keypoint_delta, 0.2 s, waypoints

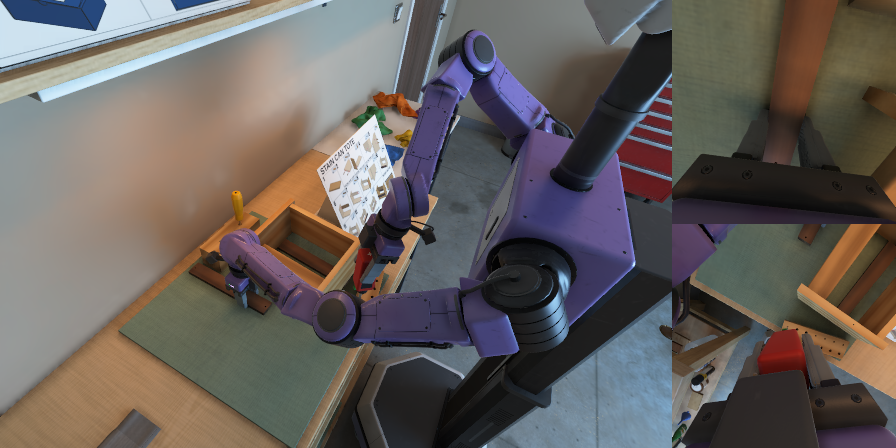R 118 608 487, -25 97 -6, -20 0 98, 46. L -170 851 558, 0 100 0, 47 0 88, 39. Base. Camera 874, 6 70 71, 100 -9 0

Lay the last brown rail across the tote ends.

R501499500497500510501500490 L501499500494501491504501509 B500500500
